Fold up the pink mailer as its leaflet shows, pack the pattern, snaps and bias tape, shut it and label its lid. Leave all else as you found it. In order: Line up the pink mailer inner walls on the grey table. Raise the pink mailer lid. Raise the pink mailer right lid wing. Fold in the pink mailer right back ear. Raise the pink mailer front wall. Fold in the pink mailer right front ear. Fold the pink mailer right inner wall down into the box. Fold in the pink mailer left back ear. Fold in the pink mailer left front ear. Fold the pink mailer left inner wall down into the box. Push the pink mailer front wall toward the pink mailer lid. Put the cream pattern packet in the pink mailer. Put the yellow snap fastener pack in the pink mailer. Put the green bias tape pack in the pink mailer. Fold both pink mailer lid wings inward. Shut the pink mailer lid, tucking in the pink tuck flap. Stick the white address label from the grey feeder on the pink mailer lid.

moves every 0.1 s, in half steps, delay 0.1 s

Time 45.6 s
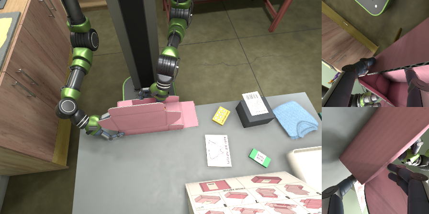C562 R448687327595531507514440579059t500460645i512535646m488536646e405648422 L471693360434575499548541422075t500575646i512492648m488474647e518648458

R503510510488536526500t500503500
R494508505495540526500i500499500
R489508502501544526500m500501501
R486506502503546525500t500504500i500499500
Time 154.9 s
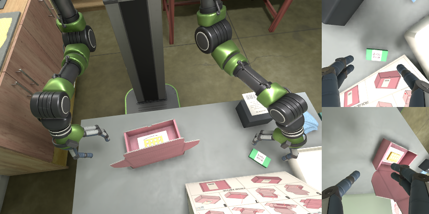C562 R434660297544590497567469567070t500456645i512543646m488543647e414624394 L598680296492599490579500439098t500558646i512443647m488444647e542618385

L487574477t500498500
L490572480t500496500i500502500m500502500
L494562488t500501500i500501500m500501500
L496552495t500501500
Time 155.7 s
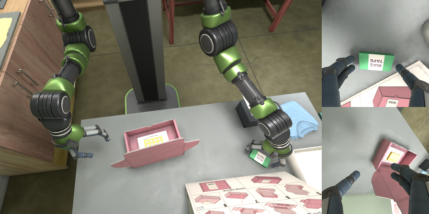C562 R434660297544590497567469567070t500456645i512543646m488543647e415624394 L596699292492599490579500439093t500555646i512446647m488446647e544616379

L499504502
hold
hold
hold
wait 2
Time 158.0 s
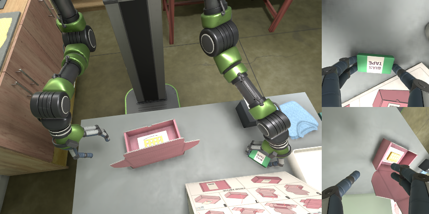C562 R434660297544590497567469567070t500456645i512543646m488543647e414624394 L596701292492599490579500439076t500545645i512453647m488453647e545615378

Li500511499m500511499
hold
hold
L499476502
L499450502
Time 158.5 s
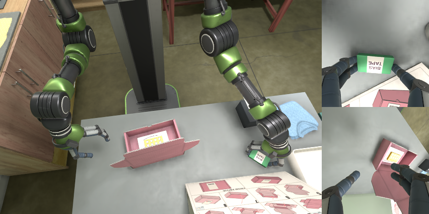C562 R434660297544590497567469567070t500456645i512543646m488543647e414624394 L596701292492599490579500439074t500545645i512454646m488454646e545615378

L499410502
L494384505500498500500
L471382518500494500500
L442402539500486500500
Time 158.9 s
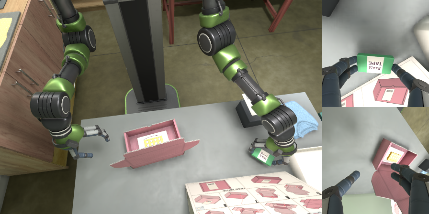C562 R434660296544590497567469567070t500456645i512543646m488543647e415624394 L596690292493599490579500439074t500545645i512454646m488454646e543617382

L411436558502480501500
L391466570502474501500
L378488578502470501500
L374496580500470500500
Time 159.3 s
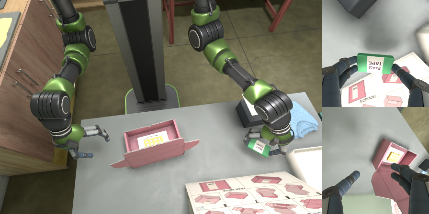C562 R434660297544590497567469567070t500456645i512543646m488543647e414624394 L585677299493599489584500446074t500545645i512454646m488454646e535621392

L374498580500470500500
L375498581500470500500
L375498581502468501500
L373500577502468501500
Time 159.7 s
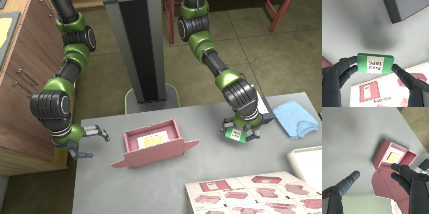C562 R434660297544590497567469567070t500456645i512543646m488543647e415624394 L564676312496599488592500461074t500545645i512454646m488454646e525624408

L367500565499468502500
L364502550499468502500
L358502525499468502500
L356504504502468501500
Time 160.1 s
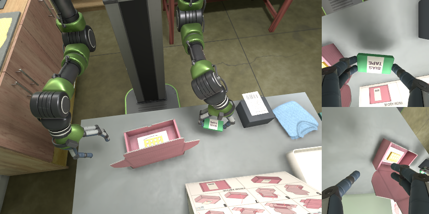C562 R434660297544590497567469567070t500456645i512543646m488543647e415624394 L544676323498599487598499479074t500545645i512454646m488454646e523624420

L355504480502468501500
L355506465502470501500
L354506457500470503500
L356506455500470503500
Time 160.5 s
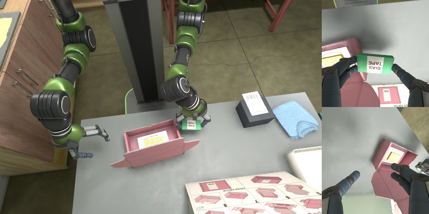C562 R434660296544590497567469567070t500456645i512543646m488543647e415624394 L521677322501599487600499497074t500545645i512454646m488454646e524625413

L356506455500470503500
L358508455502470501500
L368518459502472501500
L384532464502476501500
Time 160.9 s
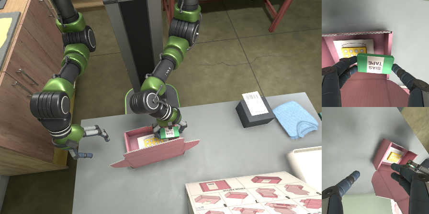C562 R434660296544590497567469567070t500456645i512543646m488543647e415624394 L498679314502599487599499514074t500545645i512454646m488454646e516623397

L421556478500484503500
L460572490
L488568499
L499552502
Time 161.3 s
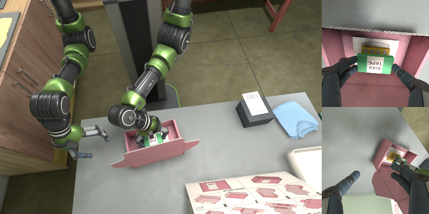C562 R434660296545589497567469567070t500456645i512543646m488543647e415624394 L483686309504599488597499524074t500545645i512454646m488454646e507619385

L500530503
hold
hold
hold
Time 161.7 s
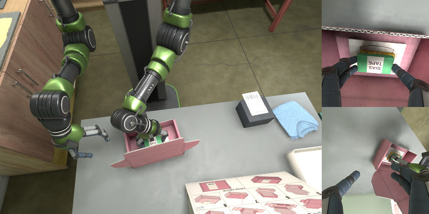C562 R434660297545589497567469567070t500456645i512543646m488543647e414624394 L482693309503599488597500525074t500545645i512454646m488454646e506618384

hold
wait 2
L504498501
hold
hold
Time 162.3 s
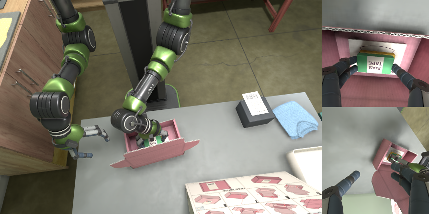C562 R434660296545589497567469567070t500456645i512543646m488543647e415624394 L482693309503599488597500524074t500545645i512454646m488454646e506618384

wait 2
L502496501t500494500i500505500m500505500
L502490501t500501500i500500501m500500501
L502472501503500500500t500501500i500498500m500498500
L500450503504500501500t500502500i500497500m500497500
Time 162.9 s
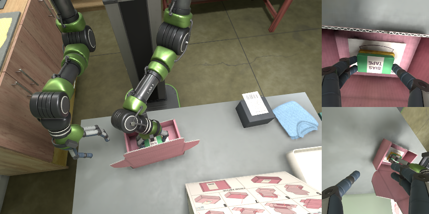C562 R434660296545589497567469567070t500456645i512543646m488543647e415624394 L483693309503599488597500524075t500545645i512453647m488453647e506618384

L502424501504504505500t500503500i500497500m500497500
L502412504501508508500t500509500i500493500m500493500
L503428502498508509500t500508500i500495500m500495500
Li500497500m500497500
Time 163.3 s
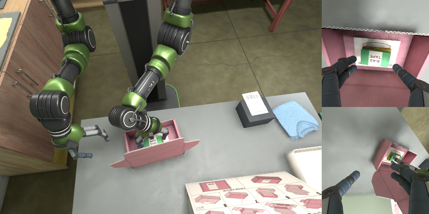C562 R434660296545589497567469567070t500456645i512543646m488543647e415624394 L483683309501599490597502523083t500549645i512449647m488449647e508619386

L502484501499502502500t500502500
hold
hold
hold
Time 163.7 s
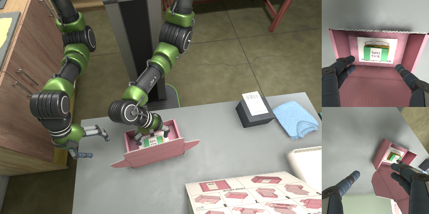C562 R434660297545589497567469567070t500456645i512543646m488543647e415624394 L483678309498599489598504521092t500555645i512446647m488446647e509620387

hold
R519496485 L541480506494512508500t500491500i500508500m500508500
R537494468 L581460509489524517500t500496500i500502500m500502500
R554492453503500500500 L617444511483534525500t500485500i500511500m500511500
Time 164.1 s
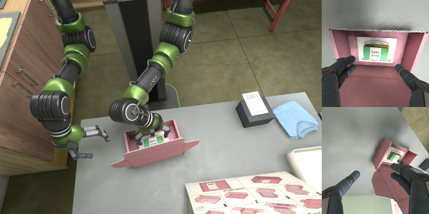C562 R435660295545589497567469567070t500456645i512543646m488543647e415624394 L485677309496599488598506518085t500551645i512449647m488449647e509620388

R559492449 L630438511482538527500t500495500i500505500m500504500
R560492448504500501500 L633438511479540527500t500496500m500504500
R557492448 L631438510481538525500t500495500i500504500m500504500
R557492455 L627438501481538525500t500484498i500512499m500512499
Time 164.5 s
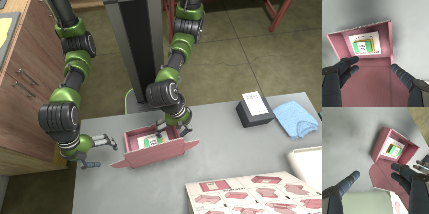C562 R444659287544590499567468567070t500456645i512543646m488543647e417623384 L505667310477596481597522496072t500544645i512455647m488454647e520624402

R554494468502500501500 L618442487483534522500t500497500i500503500m500503500
R553496487 L582458455488526516500t500505500i500499500m500499500
R548496504 L539476426491514508500
R545498514 L485490431
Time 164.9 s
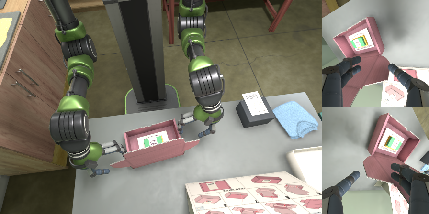C562 R453658282544590500567467566070t500456645i512543646m488543647e420621376 L522659307462590479591533476064t500540645i512459647m488459647e524624408

R539500518500504500500 L450498454500498500500
R531502516504516505500 L446502482504486495500
R521504516504528511500 L460506500509472492500
R513508515505540514500 L477508507510460490500
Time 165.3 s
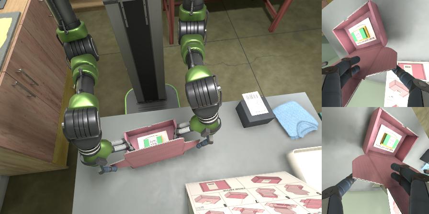C562 R459659284543590499571468563070t500456645i512543646m488543647e422621377 L516659299463590478592533479069t500544645i512458647m488457647e523624399

R508510516506546512500 L484510511512454491500
R505512519504548508500 L487510513506452495500
R504510521503548502500 L486510515503450500500
R505508524502548494500 L484508518500450507500
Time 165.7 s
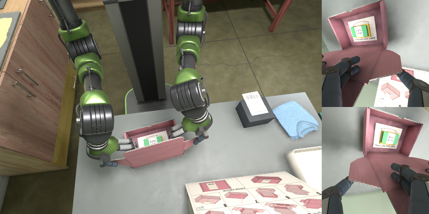C562 R460660286536593491586471543070t500455645i512543646m488543647e424621377 L514660300473593475596529504070t500544645i512458647m488457647e522623397

R506504525504548488500 L481504518499452512500
R509502527505546481500 L479502517495454519500
R514498528507542475500 L475500516493458525500
R517496528505534466500 L472496517490466533500
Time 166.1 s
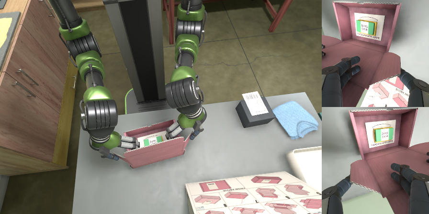C562 R462661290538591483592465519070t500455645i512543646m488543647e423622380 L511661302475591467590535527069t500545645i512458647m488459647e521623399

R521492529506524459500 L468492516485476539500
R523492530502508454500t500502500 L466490515480492543500t500498501m500497500
R522490527500496454500 L466490512477504540500m500497500
R515492519498492466500t500503500 L476492509483508529500m500499500
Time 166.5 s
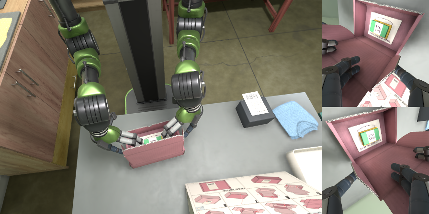C562 R465660294555581480583445507071t500454645i512543646m488543647e420623385 L506660304462581456577555534072t500546646i512457647m488457647e523624406

R508494509496492482500 L488496506489506514500t500496500
R497494500492490504500t500504501 L500496503495508496500t500496500
R485492496485484519500 L512494504497512480500
R469486491484484528500 L521490506497518470500t500496500
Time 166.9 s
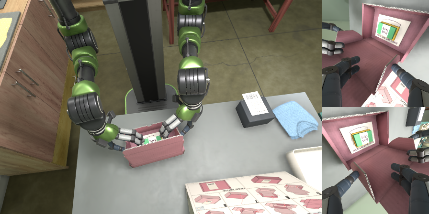C562 R466659295563576481578439513071t500455646i512543646m488543647e418624388 L504659305454575453574562527071t500545646i512457647m488457647e523625411

R454480488486486525500t500504500 L530486507497518468500
R437474480498500509500 L547480511501510483500
R425472473510514490500 L566474513503500500500
R419470468520526477500t500500499 L582472515507490518500
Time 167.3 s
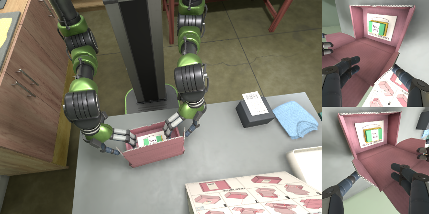C562 R459656293555581480583448520067t500458646i512543646m488543647e418624388 L510657306461581456584551520068t500542646i512457647m488457647e523625410

R423474469523530473500t500498500 L586472513508486529500t500501500
R441488478525530471500t500497500 L574476509509482534500t500502500
R464502488526530469500 L558482504509482534500
R481516498526530469500 L537490498509480534500
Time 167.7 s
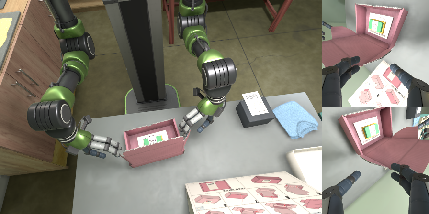C562 R448653288564574480576435500069t500457646i512543646m488543647e416623382 L522652308452576456573562528069t500543646i512457647m488457647e524625409

R490520503526530469500 L520494493509480534500
R493524502525530471500 L510498490509480537500
R496526502526530469500 L507500488509482537500
R496526502526532469500 L505500486508482536500
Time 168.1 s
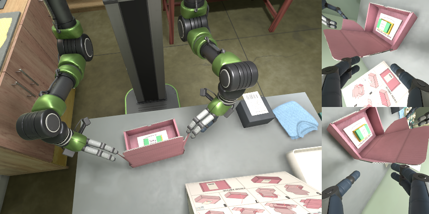C562 R446656288573565479562424478069t500456646i512543646m488543647e415623381 L526652306443568454556573539069t500544646i512457647m488457647e526624406

R498526503526532469500 L507500488508482536500
R496526505525532471500 L506500489509480534500
R498526506525530471500 L506498489510480536500
R498526506525530471500 L506498489509480534500
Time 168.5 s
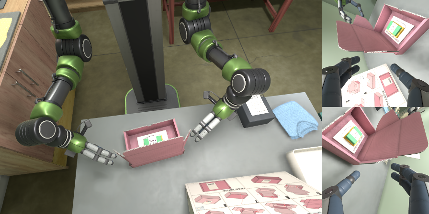C562 R446660288579556474543420457069t500456646i512543646m488543647e413623381 L526652304435558450536581547069t500544646i512457647m488457647e527624403

R496526505526530469500 L505500486508482536500
R498526503526530469500 L505502486508482536500
R498526503524530468500 L505500486508482536500
R498524503523530470500 L506500489509480537500
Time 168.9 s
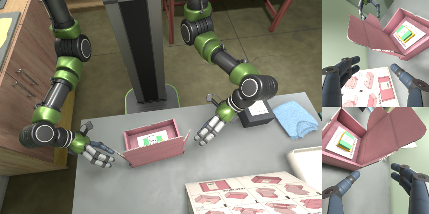C562 R446664288583546468521422441069t500456646i512543646m488543647e412623381 L527651301430547446514583554069t500544646i512457647m488457647e529624401

R498524506523530470500 L506500489509480537500
R498524506525530471500 L504500491509480537500
R498526506526530469500 L504500488508482536500
R499526504526530469500 L504500488508482536500
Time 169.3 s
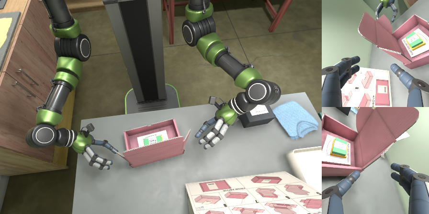C562 R445668288583537459497430429069t500456646i512543646m488543647e411623383 L528651299428535440490580559069t500544646i512457647m488457647e531623399

R498526503525530471500 L504500488507482533500
R499518504519522479500 L503500492506486525500
hold
hold
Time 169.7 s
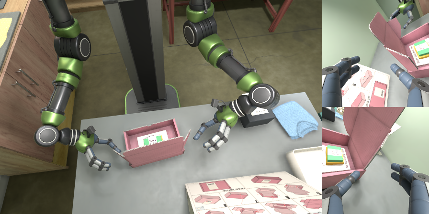C562 R445672288582531451476441423069t500456646i512543646m488543647e411623384 L529651297428525435471575560069t500544646i512457647m488457647e532623399

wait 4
L498498503
L496498502
hold
hold
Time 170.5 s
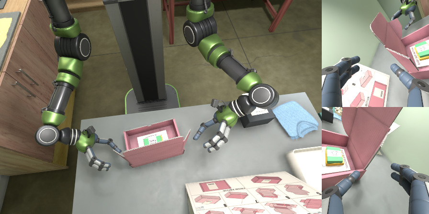C562 R445672288582530451475442422069t500456646i512543646m488543647e411623384 L528651297429524434470574560069t500544646i512457647m488457647e532623399

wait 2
Rt500480500i500483500m500483500
Rt500481500i500485501m500485501
Rt500482499i500485501m500485501
Rt500490499i500485500m500485500
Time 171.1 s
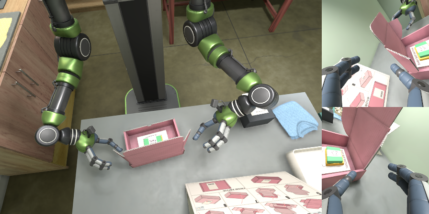C562 R445672288582530451475442422073t500443646i512533647m488533647e411623384 L528651297429524434470574560069t500544646i512457647m488457647e532623399

Ri500485499m500485499
Ri500484498m500484498
Ri500484497m500484497
Ri500488498
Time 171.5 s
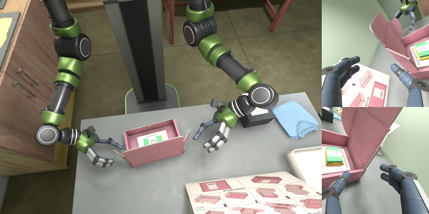C562 R445672288582530451475442422066t500433645i512516647m488516647e411623384 L528651297429524434470574560069t500544646i512457647m488457647e532623399

Rm500492498
hold
hold
R510500497497500500500 L493500502t500496500i500504500m500504500
